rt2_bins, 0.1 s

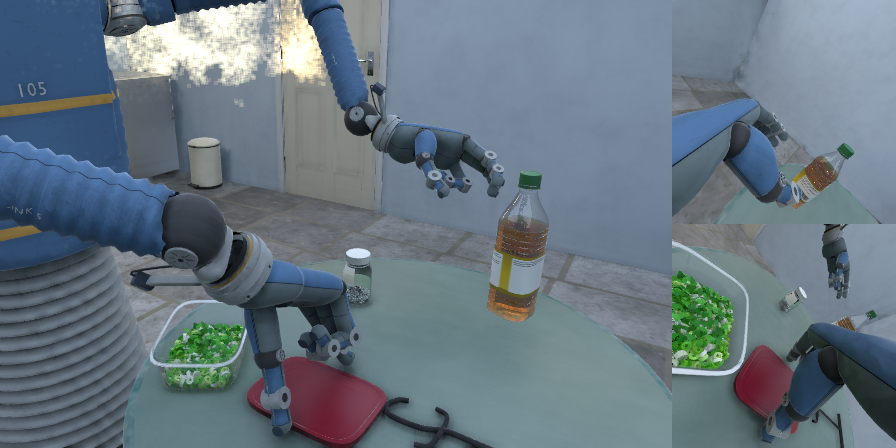R 819 -36 753, 34 1 -94, 0 100 1, 98, tips 26 -10 198, 27 158 200, 10 70 120, -18 65 107. L 855 482 923, 69 -56 -45, -63 -78 0, 99, tips 27 -12 198, 42 -137 200, 11 -138 200, -19 -64 106. Camera 1162 -535 1233, -49 79 -36, 85 53 1

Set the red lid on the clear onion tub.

0 128 128 125 128 128 128 91 128 128 128 128 128 128 128 128 128 128 128 128 128 128 128 128 128 128 90 128 128 128 128 128 128 128 128 128 128 128 128
